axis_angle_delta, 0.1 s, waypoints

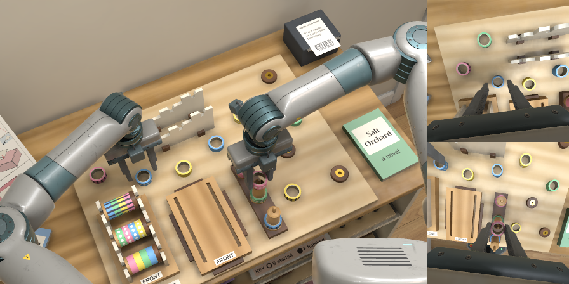R 474 -70 126, 0 0 -100, -1 -100 0, 38. L 648 161 66, 1 0 -100, 0 -100 0, 54. Base. Camera -10 209 1279, 47 -17 -87, -42 -90 -5

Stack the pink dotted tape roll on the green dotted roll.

right position: -0.1 -0.2 -5.2; rotation: 0.80 -0.09 0.59 0.6; gripper: 3.4
left position: -0.1 0.0 0.0; rotation: 0.40 0.90 -0.20 0.4
base: 0.0 0.0 0.0
